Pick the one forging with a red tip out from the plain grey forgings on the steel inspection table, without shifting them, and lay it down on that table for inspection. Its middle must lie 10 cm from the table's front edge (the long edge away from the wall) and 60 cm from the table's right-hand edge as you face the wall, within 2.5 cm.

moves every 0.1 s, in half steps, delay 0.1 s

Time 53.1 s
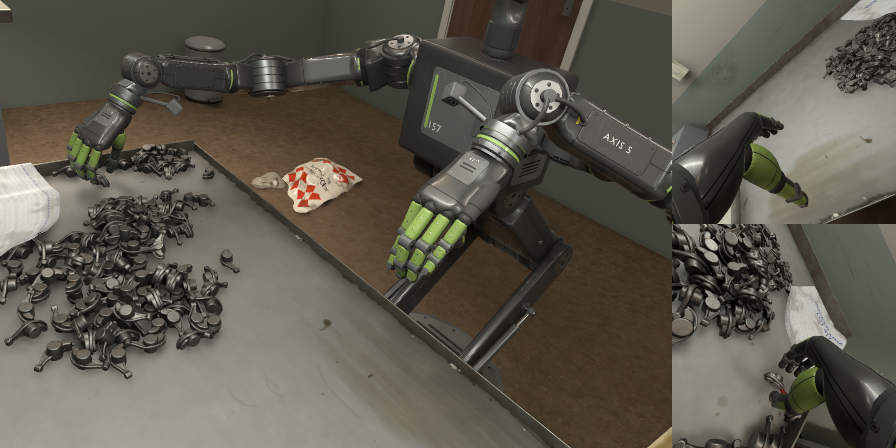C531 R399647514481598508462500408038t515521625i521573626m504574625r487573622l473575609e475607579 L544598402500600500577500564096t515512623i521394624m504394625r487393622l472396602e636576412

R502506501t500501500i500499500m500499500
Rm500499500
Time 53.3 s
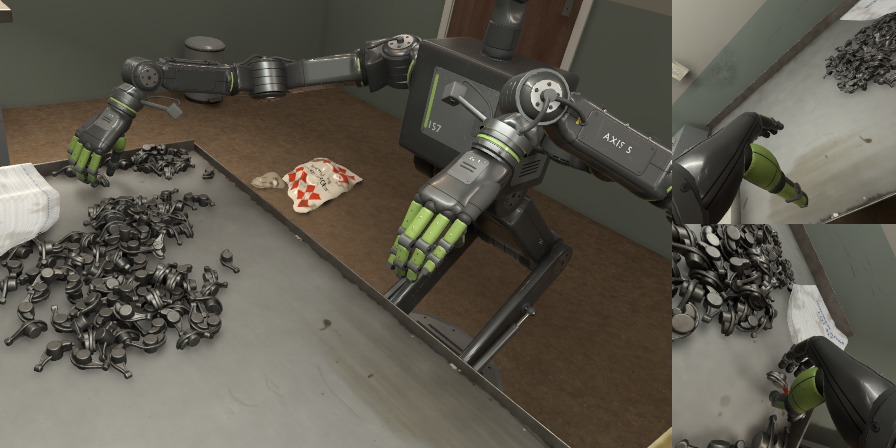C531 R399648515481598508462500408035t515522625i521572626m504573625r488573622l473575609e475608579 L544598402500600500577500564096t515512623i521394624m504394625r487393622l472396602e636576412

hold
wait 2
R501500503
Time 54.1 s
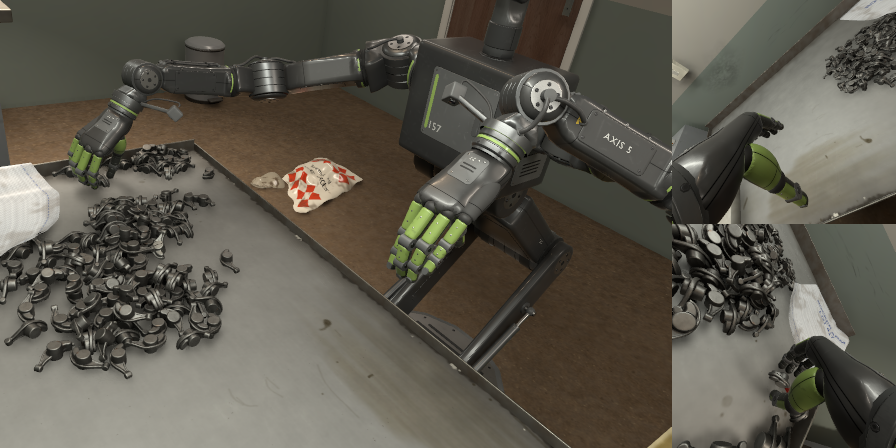C531 R399649514481598508462500408035t515522625i521572626m504572625r487573622l473575609e475608579 L544598402500600500577500564096t515512623i521394624m504394625r487393622l472396602e636576412

R502498501
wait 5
R502496501
R502494501t500505500i500495500m500495500r500494500l500495500
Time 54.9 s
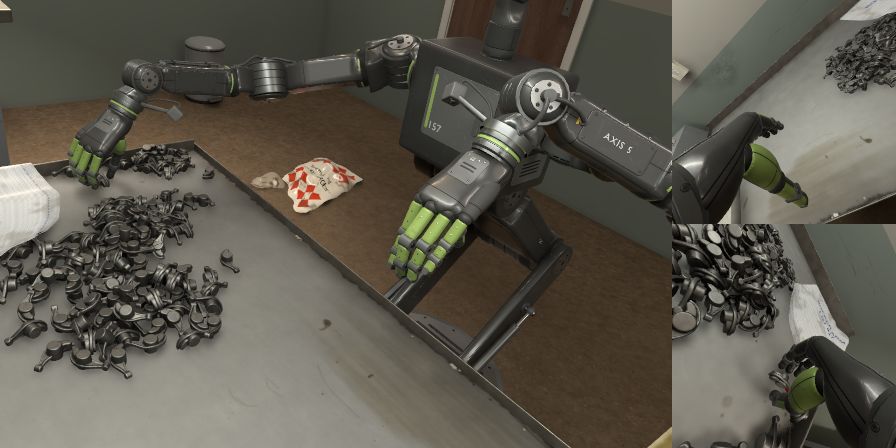C531 R400649514481598508462500408035t515522625i521572625m504572625r487573622l473575609e475608579 L544598402500600500577500564096t515512623i521394624m504394625r487393622l472396602e636576412

hold
Rt500505500i500494500m500495500r500494500l500495500
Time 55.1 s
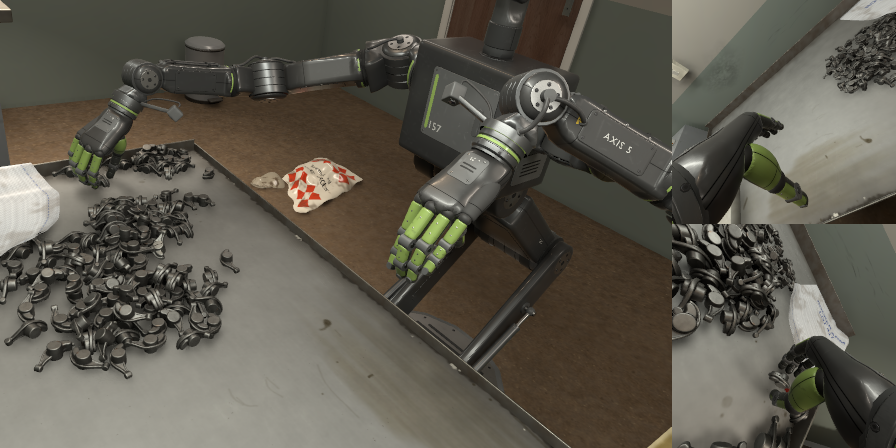C531 R400649514481598508462500408031t515524625i521570626m504570625r487570622l473572609e475608579 L544598402500600500577500564096t515512623i521394624m504394625r487393622l472396602e636576412

Rt500505500i500494500m500495500r500494500l500495500
Rt500505500i500495500m500495500r500494500l500495500
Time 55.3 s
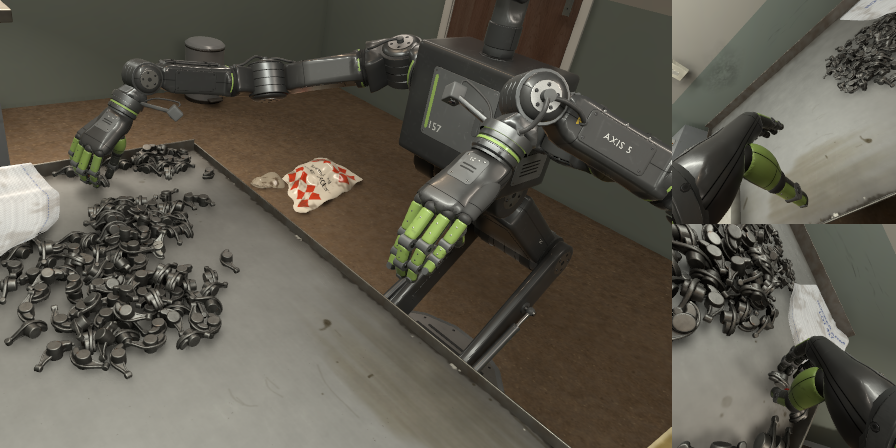C531 R400649514481598508462500408025t515527625i521566626m504567625r488567622l473570609e475608579 L544598402500600500577500564096t515512623i521394624m504394625r487393622l472396602e636576412

Rt500505500i500494500m500495500r500494500l500495500
Rt500505500i500494500m500495500r500494500l500495500
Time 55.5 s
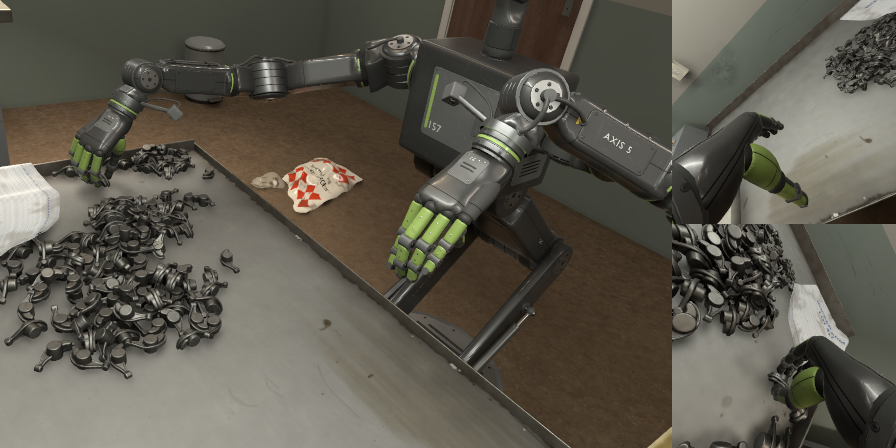C531 R400649514481598508462500408018t515530625i521563626m504564625r487562622l473566609e475608579 L544598402500600500577500564096t515512623i521394624m504394625r487393622l472396602e636576412

Rt499500500i500499500m500495500r500494500l500495500
Rt500502499i500497499m499500500l500493500
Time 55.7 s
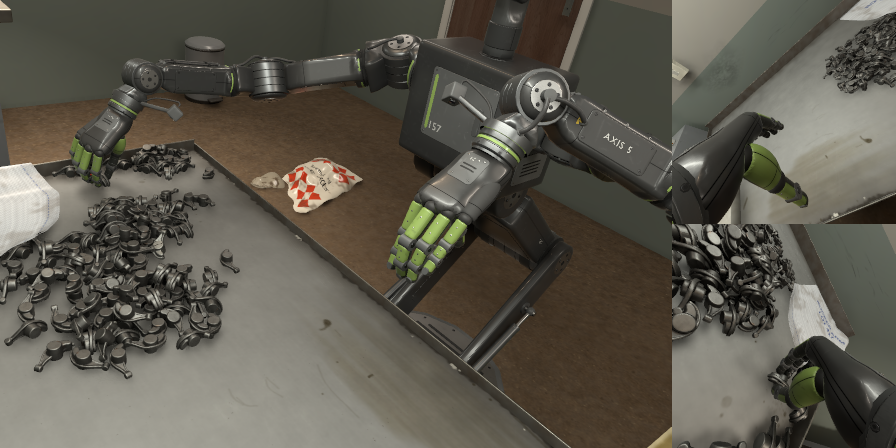C531 R400649514481598508462500408016t515530625i521561626m504562626r487559622l472563609e475608579 L544598402500600500577500564096t515512623i521394624m504394625r487393622l472396602e636576412

Rt500509497i500495498m500499499
Rt501517495i500491497m500498498
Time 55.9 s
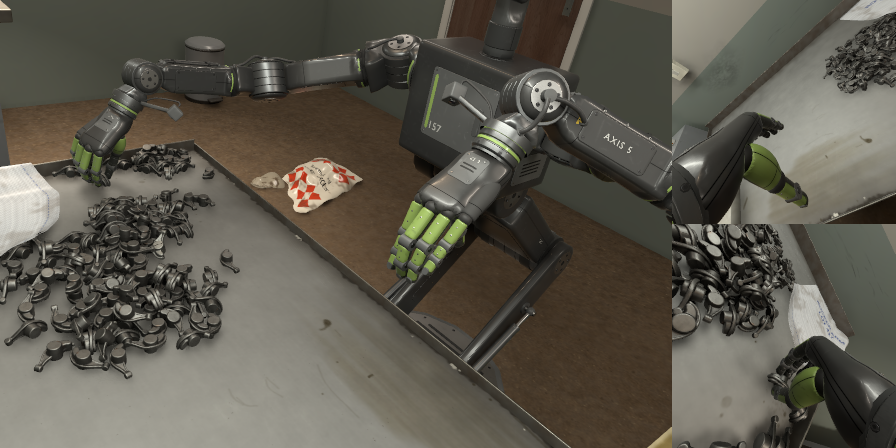C531 R400649514481598508462500408017t515530625i521561626m504561626r487556622l472559609e475608579 L544598402500600500577500564096t515512623i521394624m504394625r487393622l472396602e636576412

Rt502520494i500490497m500496498
R502494501t502518494m500495498
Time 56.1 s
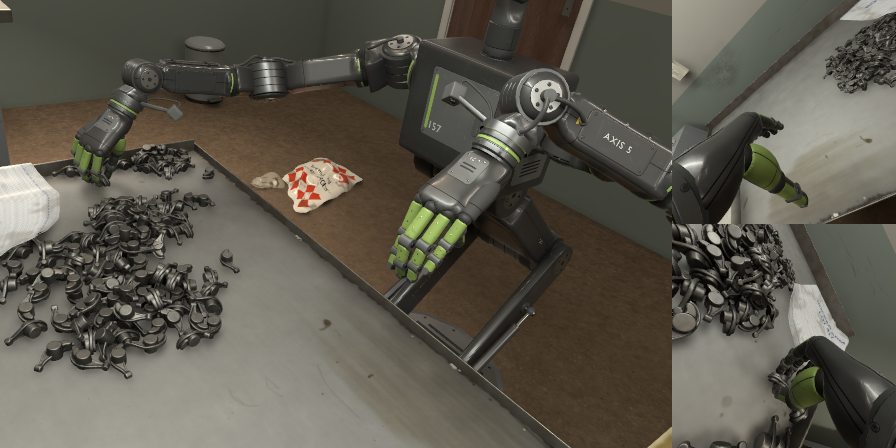C531 R400649514481598508462500408014t515532624i521561626m504562625r488556622l472557609e475608579 L544598402500600500577500564096t515512623i521394624m504394625r487393622l472396602e636576412

R502484501t502514495
R502472501t501511497i499491497m500496498
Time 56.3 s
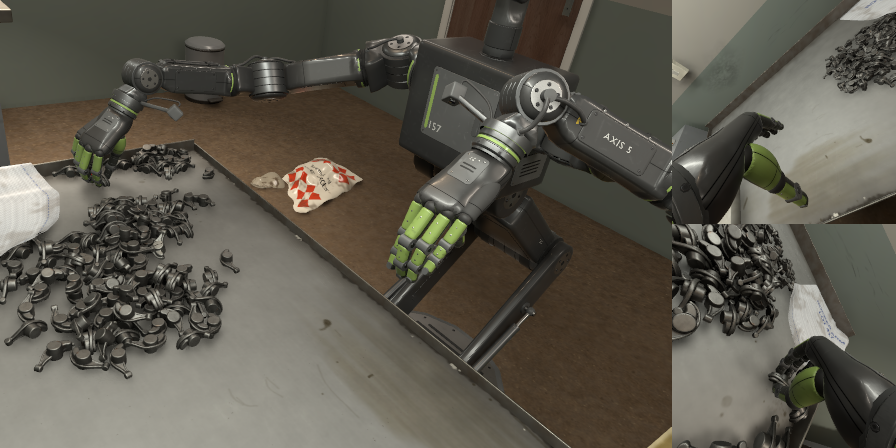C531 R400648514481598508462500408013t515533624i522561626m504562625r488556622l472557609e475608579 L544598402500600500577500564096t515512623i521394624m504394625r487393622l472396602e636576412

R511452494
R518440488t501511497
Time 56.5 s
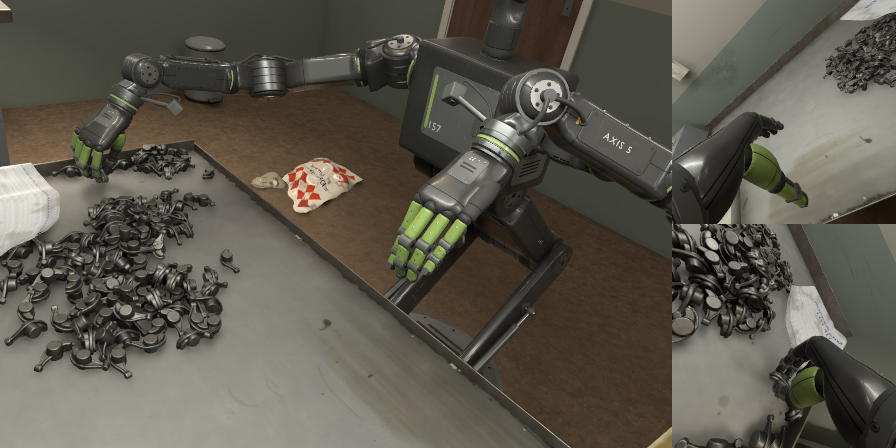C531 R400645514481598508462500408013t515533624i522561626m504562625r488556622l472557609e475607580 L544598402500600500577500564096t515512623i521394624m504394625r487393622l472396602e636576412

R514456491t502514496i499491497m501496499
Rt502515495i499490497
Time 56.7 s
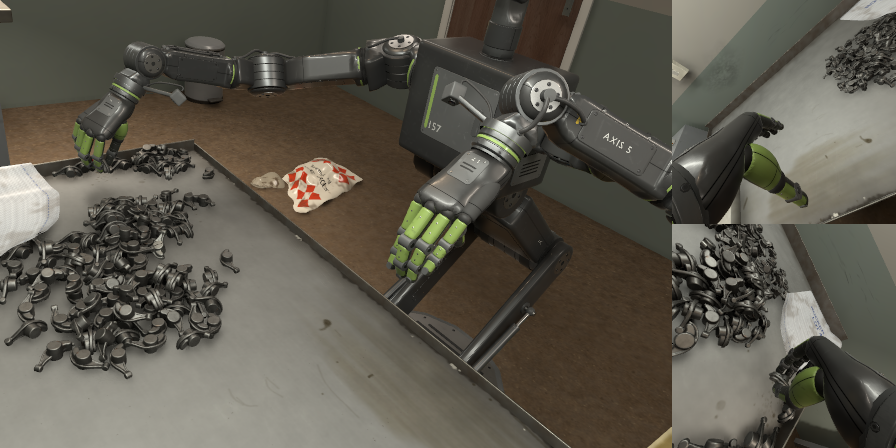C531 R402639513481598508462500408013t515533624i522560626m504561625r488556622l472557609e475605580 L544598402500600500577500564096t515512623i521394624m504394625r487393622l472396602e636576412

Rt502516494m501495498
Rt502516495i499489496
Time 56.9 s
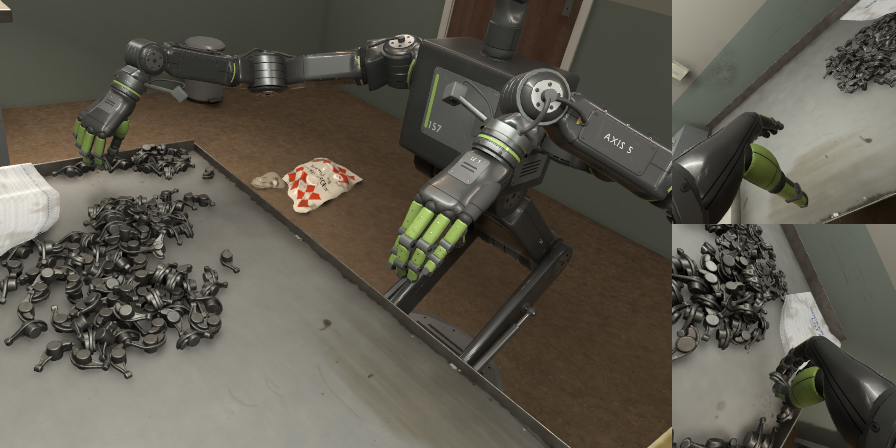C531 R402638513481598508462500408013t515533624i521561626m504562625r488556622l472557609e474605580 L544598402500600500577500564096t515512623i521394624m504394625r487393622l472396602e636576412

R504494500t502515495
R516482498
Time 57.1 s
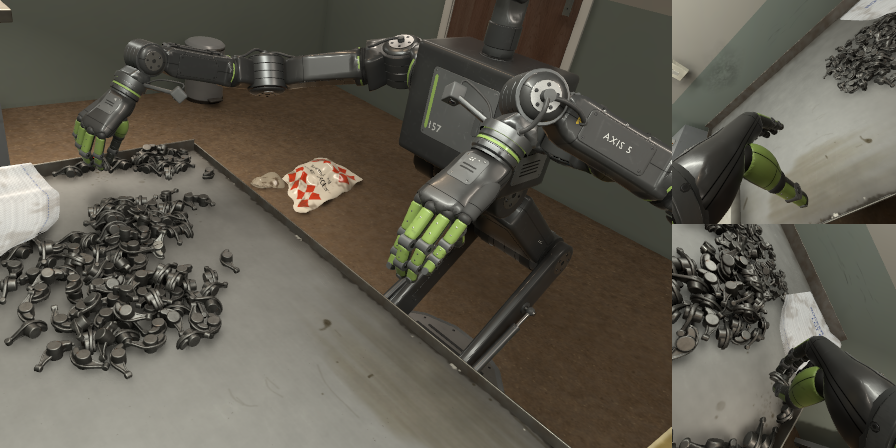C531 R402638513481598508462500408013t515534624i521561626m504562625r488556622l472557609e474605580 L544598402500600500577500564096t515512623i521394624m504394625r487393622l472396602e636576412

R533470494
R552464482
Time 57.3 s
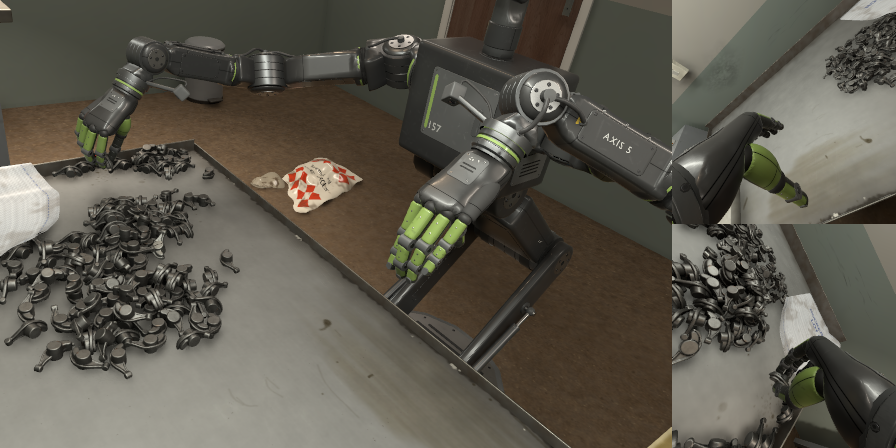C531 R404636512481598508462500408013t515533624i521561626m504562625r488556622l472557609e475605581 L544598402500600500577500564096t515512623i521394624m504394625r487393622l472396602e636576412

R567464471
R580470461
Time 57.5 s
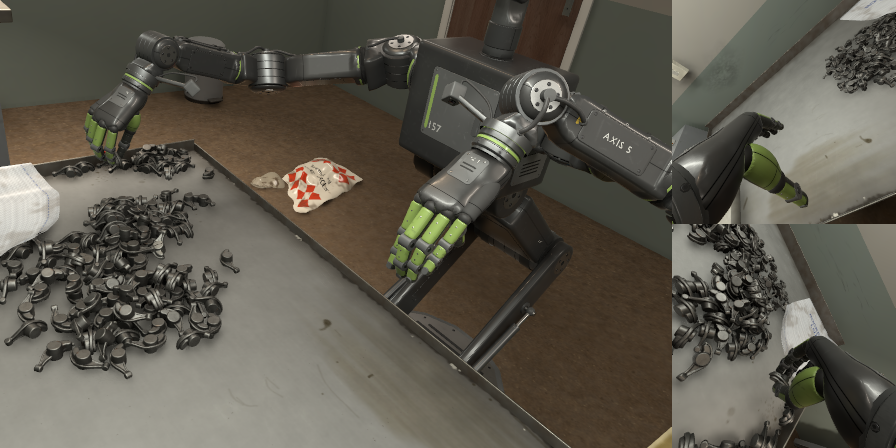C531 R410632510481598508462500408013t515533624i521561626m504562625r488556622l472557609e475605584 L544598402500600500577500564096t515512623i521394624m504394625r487393622l472396602e636576412

R588474451
R590478445
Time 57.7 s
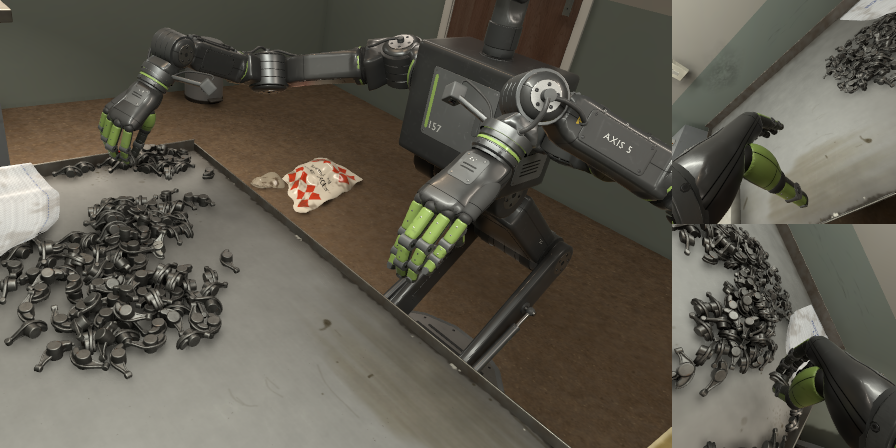C531 R419629505480598508462500408013t515533624i521561626m504562625r488556622l472557609e475605585 L544598402500600500577500564096t515512623i521394624m504394625r487393622l472396602e636576412

R591482443e497500480
R590486441
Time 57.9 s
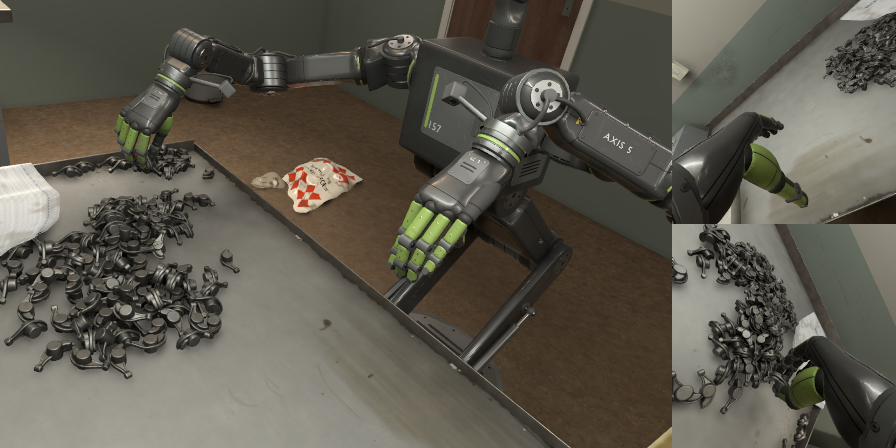C531 R429627499480598508462500408013t515533624i521561626m504562625r488556622l472557609e475606584 L544598402500600500577500564096t515512623i521394624m504394625r487393622l472396602e636576412

R590488441
R590492441
